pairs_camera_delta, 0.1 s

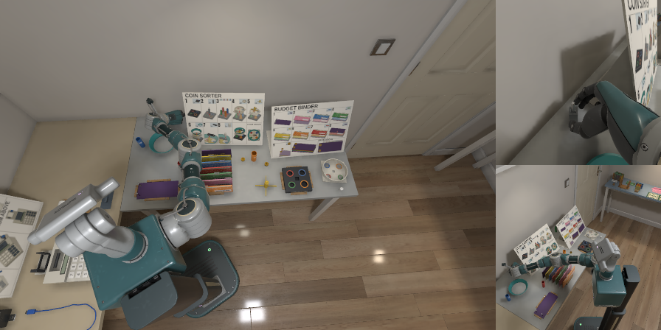R -417 -282 1344, -21 -10 97, 93 -33 17, 32, tips 15 23 124, 23 71 126, 6 70 125, -10 40 66, -21 39 60. Base. Camera 1151, 1 -45 -89

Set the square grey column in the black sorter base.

position x=-2 y=-2 z=+4 rotation rx=-1.2 ry=-2.5 rz=-6.0 grip=+1 thumb thumb_x=+0 thumb_y=-1 thumb_z=+0 index index_x=+0 index_y=+1 index_z=+0 middle middle_x=+0 middle_y=+0 middle_z=+0 ring ring_x=+0 ring_y=+0 ring_z=+0 little little_x=+0 little_y=+0 little_z=+0 | base forward=+0 left=+0 turn_left=+0.0
